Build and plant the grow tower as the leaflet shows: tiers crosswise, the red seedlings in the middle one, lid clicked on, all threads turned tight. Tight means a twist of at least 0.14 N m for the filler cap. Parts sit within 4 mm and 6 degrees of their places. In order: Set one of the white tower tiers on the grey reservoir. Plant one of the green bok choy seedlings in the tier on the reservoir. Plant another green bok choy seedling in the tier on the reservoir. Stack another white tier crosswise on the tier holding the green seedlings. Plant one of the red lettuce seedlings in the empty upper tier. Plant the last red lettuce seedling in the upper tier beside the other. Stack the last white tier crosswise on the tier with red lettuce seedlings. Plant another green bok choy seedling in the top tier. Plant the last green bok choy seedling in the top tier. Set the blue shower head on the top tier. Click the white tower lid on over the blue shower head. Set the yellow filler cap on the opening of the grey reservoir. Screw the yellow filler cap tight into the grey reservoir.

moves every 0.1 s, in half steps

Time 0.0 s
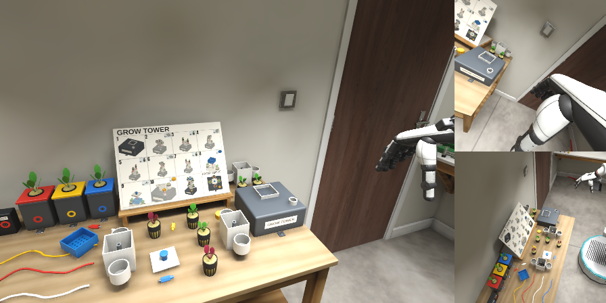C523 R630585402500600500483500599136t521485675i530648677m506649678r482650673l460647646e620494273

hold
hold
Ri501500500m501500500r500485502l500497502
Ri503500500m502500500r501441491l502469509
Rm503500500r502417458l509424494
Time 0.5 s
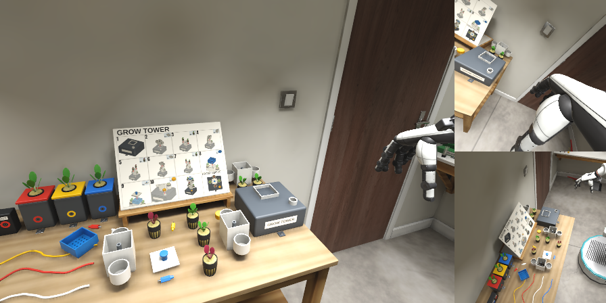C523 R630585402500600500483500599136t521485675i532648677m507649678r483603669l462623654e620494273

Ri502501500r503434425l510416453
Rr501474440l505452435
Rr501495474l502489452
Rr501500497l500501485
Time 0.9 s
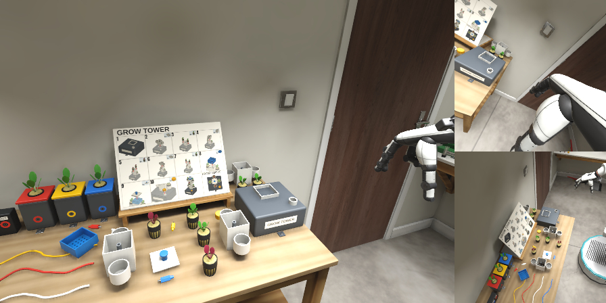C523 R630585402500600500483500599136t521484675i533648677m509649678r485557600l469555589e620494273

Rr501500497l501500497
Rr501500497l501500497 B503503500
Rr500500497l500501496 B512510500
Rr500500497l500500498 B523520500
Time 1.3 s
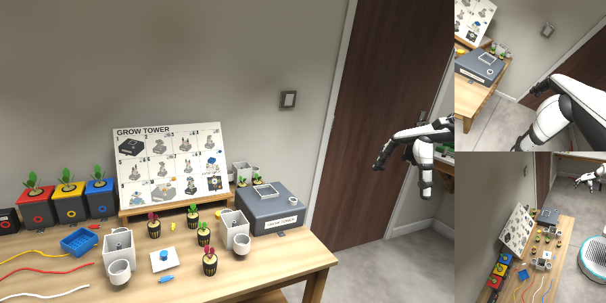C523 R628585404500600500483500599136t521484675i533648677m509649678r486557596l470555585e618494275

Rl500500499 B533529500
Rr500500498 B540536499
B544539499
B543539499
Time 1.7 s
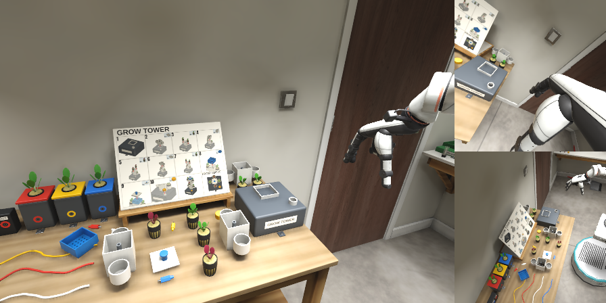C523 R609585419500600500483500599136t521484675i533648677m509649678r486557594l470555585e601494288

B540535500
B533529500
R505498497 B525522500
B513512500
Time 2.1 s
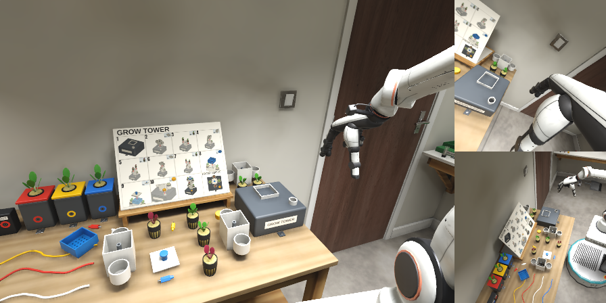C523 R595585431500600499483501599136t521484675i533648677m509649678r486557594l470555585e586494301

hold
hold
hold
hold
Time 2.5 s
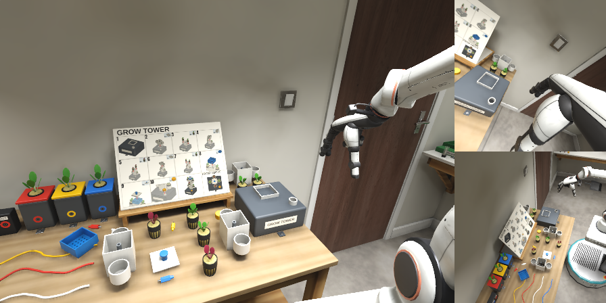C523 R596585430500600500483500599136t521484675i533648677m509649678r486557594l470555585e585494302

hold
hold
hold
R482508520501490498500t500505502i500494501m500494500
R461518541501480496500t500511502i500488501m500489500
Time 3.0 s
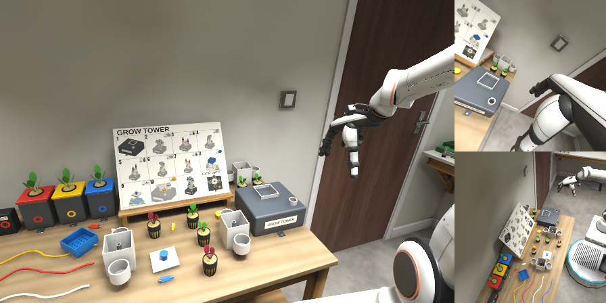C523 R594586432500600500481500598136t521485676i533645678m509647678r486557594l470555585e585494303

R448526556502472494500t500511501i501490500m500488500
R443526560504468493500t500511500m500488500
R441528560504464493500t500509500i500494499m500488500
R443528558506464493500t500511500i500490500m500488500
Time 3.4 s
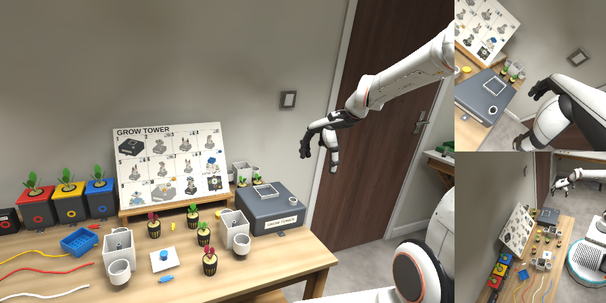C523 R582592445506600501458502591109t522501677i534633678m509630678r486557594l470555585e588493319

R446526557506464493500t500511500i500489500m500495500
R449522554508464494500t500503500i500496500m500495500
R452522551507464496500t500502500i500497500
R452522551507464496500t500501500i500499500m500499500
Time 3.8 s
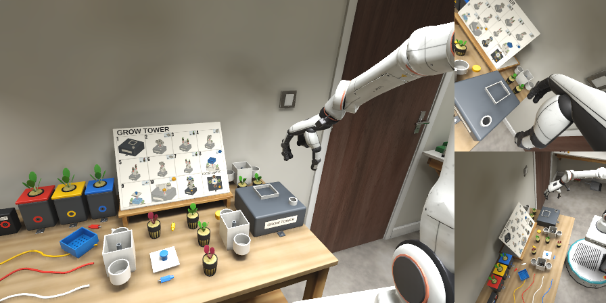C523 R571597457511599507435502576093t522509677i534623678m509622678r486557594l470555585e588495334

R452522549509464496500t500514500i500493500m500494500r500501497l501501497
R455520547509464498500t500502500i500499500m500499500r500501500l501500500
R456520545509464498500t500509499i500495499m500494499r500500499l500500499
R455522547509464496500t500495500i500502500m500502500r500500501l500500501
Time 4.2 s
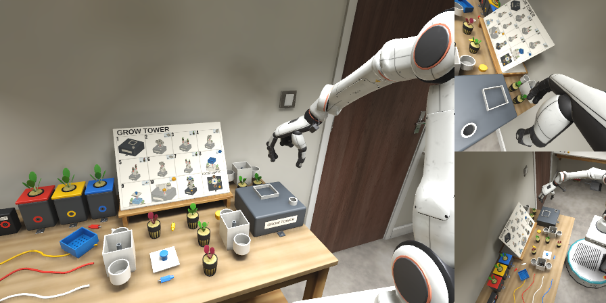C523 R561602468511598514417501556081t522517677i534619678m509619678r486557593l470555584e587499348

R456522545509466498500t500495500l500500501
R455520547509464498500i500503500
R455520547511464499500
R457522546511464499500
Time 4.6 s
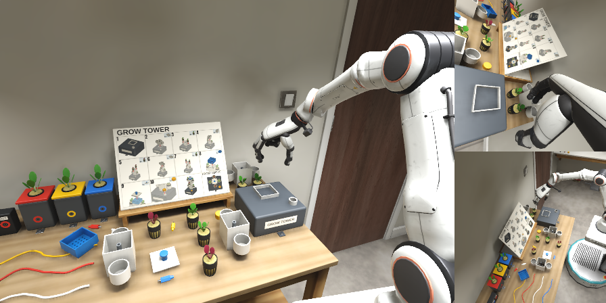C523 R551607479509597523405501532087t522512677i534621678m509621678r486557593l470555585e585506362

R457522546510464501500
R454522549510464501500
R454524551508466500500
R451524552508466500500
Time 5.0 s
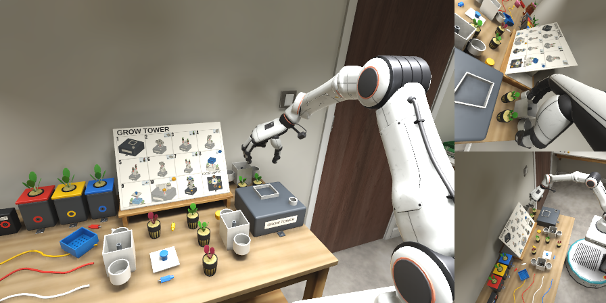C523 R541612490502595530400501506088t522512677i534621678m509621678r486557593l470555585e582516376

R451526554510464503500
R450526556510466503500
R453526555510468503500
R456522550510474503500
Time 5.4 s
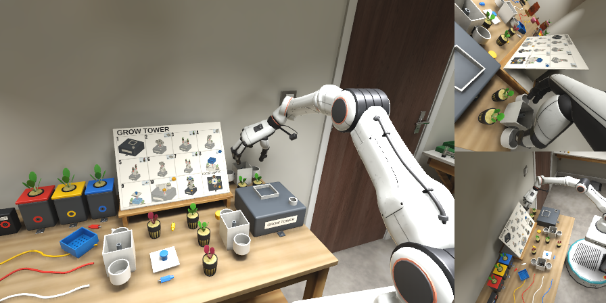C523 R529618503493593535402500480088t522512677i534621678m509621678r486557593l470555585e578535391

R465516540508480502500
R473512530505486504500
R487506517503492503500
hold
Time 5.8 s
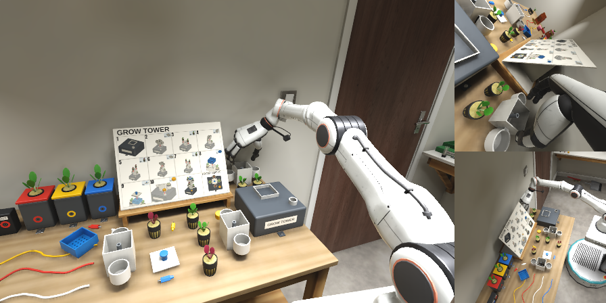C523 R523622510488592537405500468088t522512677i534621678m509621678r486557593l470555585e576552399

hold
hold
hold
hold
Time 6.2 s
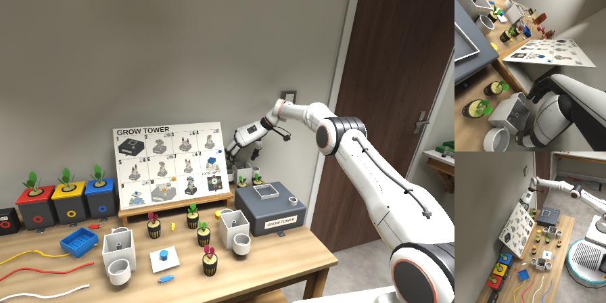C523 R523622510487592537405500468088t522512677i534621678m509621678r486557593l470555585e576552399

R504496495
hold
R503496497
hold
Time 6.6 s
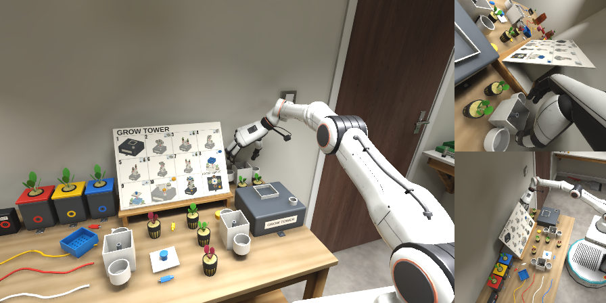C523 R523621510487592537405500468088t522512677i534621678m509621678r486557593l470555585e576551399

hold
R502522501
R501546502501500498500
R502554501
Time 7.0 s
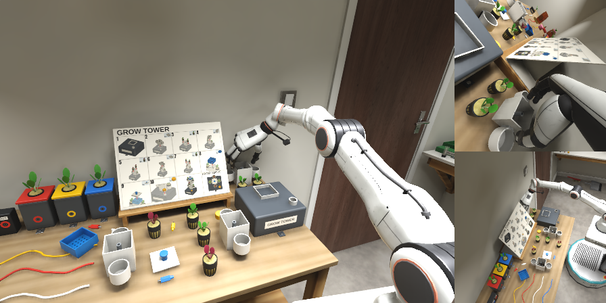C523 R523628510488592537405501468088t522512677i534621678m509621678r486557593l470555585e576553400

R501538498500500500500
R502518499
R502504499
hold
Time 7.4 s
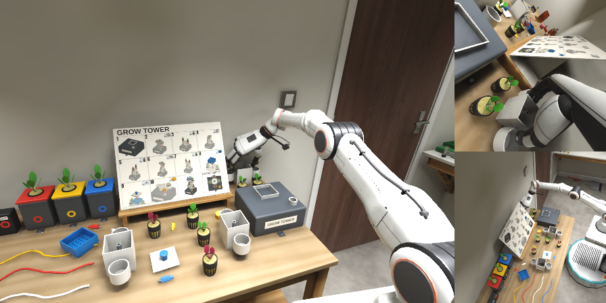C523 R523632510488592537405500468088t522512677i534621678m509621678r486557593l470555585e576556400

hold
Rt500502500i500497500m500497500
Rt500508500i500491500m500492500
Rt500512500i500488500m500488500
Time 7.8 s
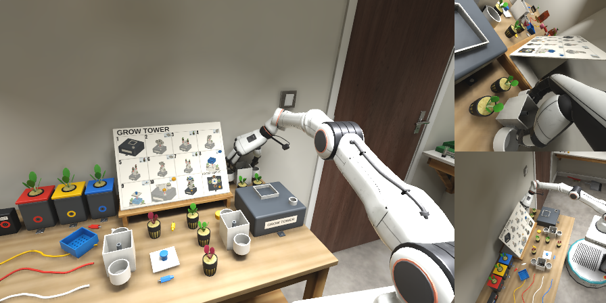C523 R523632510488592537405500468077t522517677i534615678m509615678r486557593l470555585e576555400

Rt500511500i500489500m500489500
Rt500499500i500499500m500500499
Rt500509499i500497500m500498499r500500498l500500498
Rt501520497i499493499m500493498r500500496l501500496
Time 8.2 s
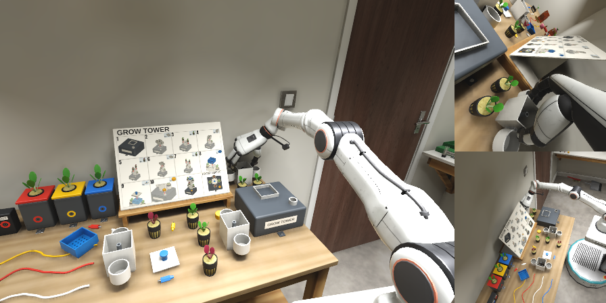C523 R523632510488592537405500468072t521519677i534612678m509612678r486557592l470555583e576555400

Rt502526496i499488498m500489497r500500496l501501496
R501494498m500488497r500500496l501501496
R501476498t502525496i499485498m499486497r500500496l501501496
R501450496r500501496
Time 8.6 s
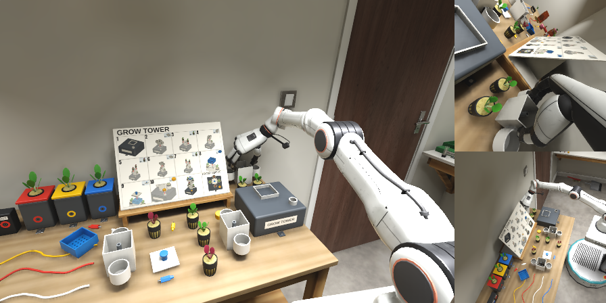C523 R523629510488592537405500468071t522520677i534612678m509612678r486557587l470557578e576555400

R503422497r499501496l500501497
R504406493t502526496r499501496l500501497
R506394485
R508396471r500501497l500501497
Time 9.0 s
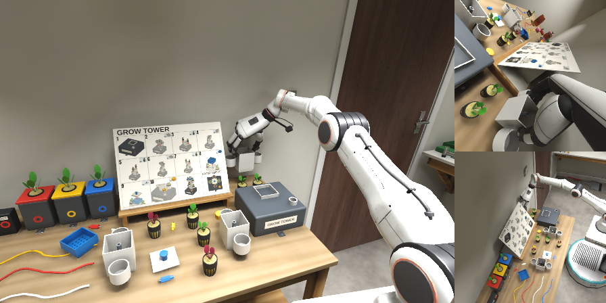C523 R524609509488592537405500468071t522520677i534612678m509612678r486558582l470558574e576548398

R514422458
R520456445r500502498l500501498
R522474440
R525476430
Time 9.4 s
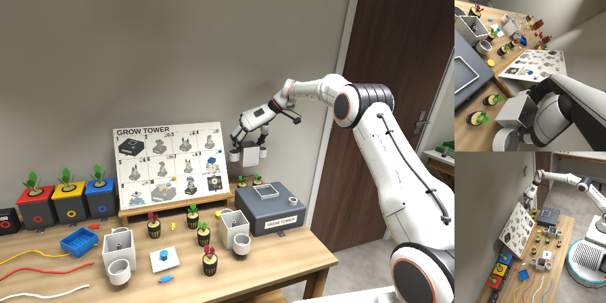C523 R528599497488592538405500469071t522520677i533612678m509612678r486560580l469559572e579529387

R529482415r499502499
R534488404
R537488396
R540490393498498499500
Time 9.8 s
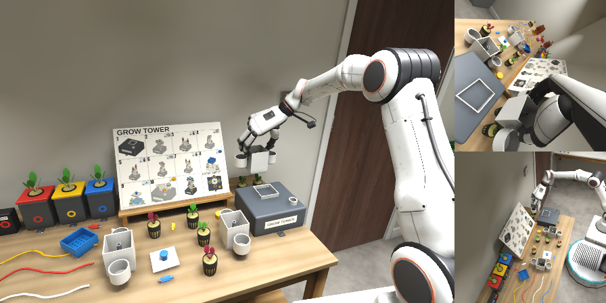C523 R535597476488592538405500469071t522520677i534612678m509612678r485561579l469559572e582511370

R537492394
R534500404
R531508415
R523518436
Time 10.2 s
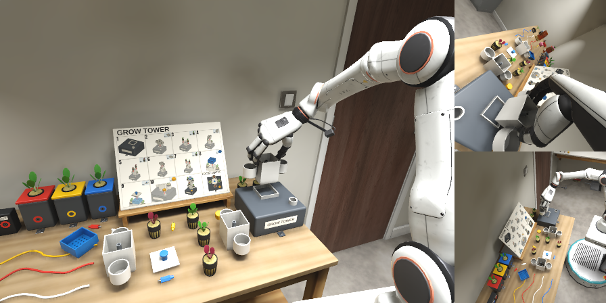C523 R542598457487591539405500468071t522520677i534612678m509612678r485561579l469559572e586500352

R514530460
R507528483
R504516495
hold
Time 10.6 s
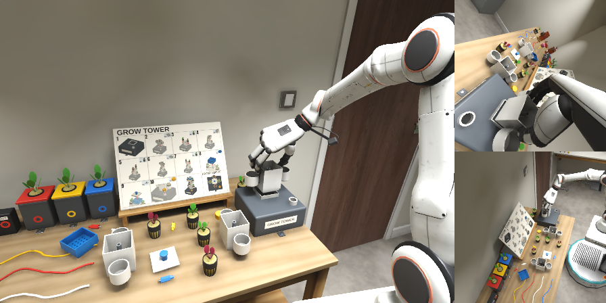C523 R543603453488592538405500468071t522520677i534612678m509612678r485561579l469559572e586499350

hold
hold
R501498498
R501504498499500502500
R498508499
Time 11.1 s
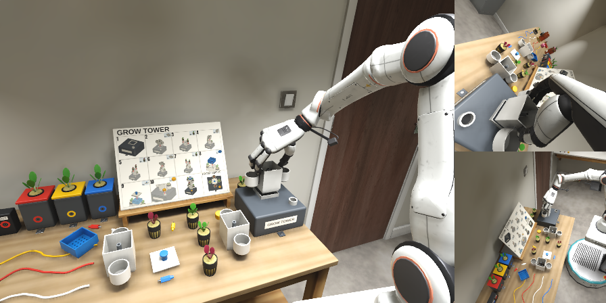C523 R543604453487592537405500468071t522520677i534612678m509612678r485561579l469559572e586500351

R500510500
R501508498
R501508496
R501508498
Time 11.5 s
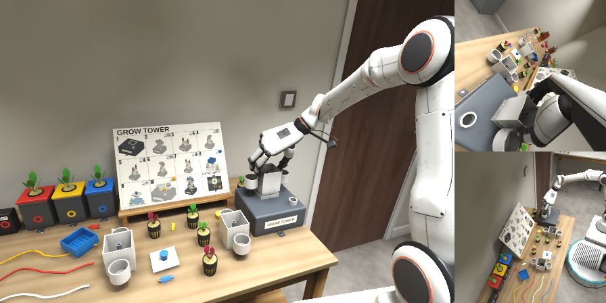C523 R543606453487592537405499468071t522520677i534612678m509612678r485561579l469559572e586500352

R501510498
R501510498
R501508498
R502506499
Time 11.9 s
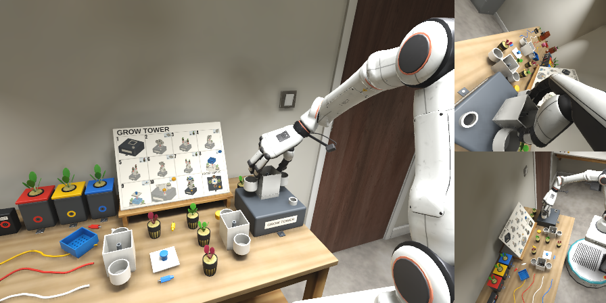C523 R542609453487592537405499468071t522520677i533612678m509612678r485561579l469559572e586501353

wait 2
R501502498t502523497i499486499m500488498
Rt501510499i500494499m500495499
R501500498t500499500i500501500m500501500
hold
Rt500499500i500502500m500502500
Rt500499500i500503500m500502500
Rt500497500i500504500m500504500
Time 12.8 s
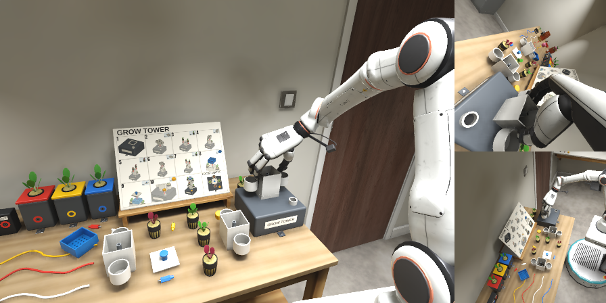C523 R543609453487592537405500468076t521518677i534615678m509615678r485561579l469559572e586501353

Rt500493500i500506500m500506500r500497504l501498505
Rt500494500i500505500m500505500r500498504l500498504
Rt500497500m500503500r500497509l501498508
Rr500499505l501499505
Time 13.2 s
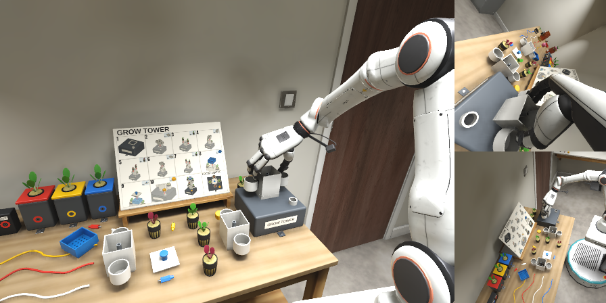C523 R543609453487592537405500468088t521511677i534621678m509620678r486558585l469557577e586501353

hold
Rr500500503l501500502
R502494499l501500502
R502490499r500500503l500500502
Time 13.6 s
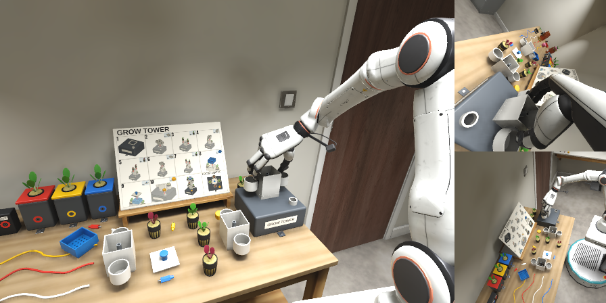C523 R543609453487592537405499468088t521511677i534621678m509621678r486558591l470556582e586501353

R501474498r500500503l500500502
R500454500l501500502
R501440519494508498500r500499502
R501440546485520496500
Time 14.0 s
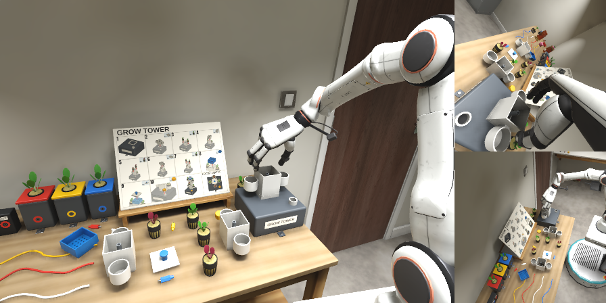C523 R543599456489593535404499472088t521511677i534621678m509621678r486557594l470556584e586500351

R499464568478528496500
R498498577478528496500
R500520579478530498500
R500530573478530498500
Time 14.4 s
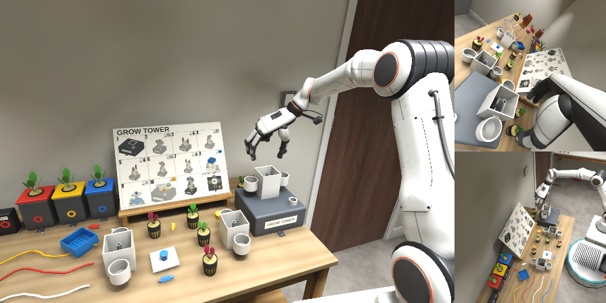C523 R543599472498598518400499494088t521511677i534621678m509621678r486557594l470556584e584508365

R499534568480530498500
R494536565481530501500
R486540563480530503500
R475548557480530505500
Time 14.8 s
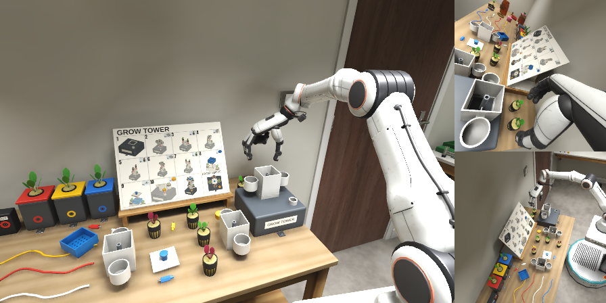C523 R541607485500600500401500516088t521511677i534621678m509621678r486557594l470556584e583522382

R455550539480528505500
R440548514482528505500
R431544492486522504500
R437542482494512505500
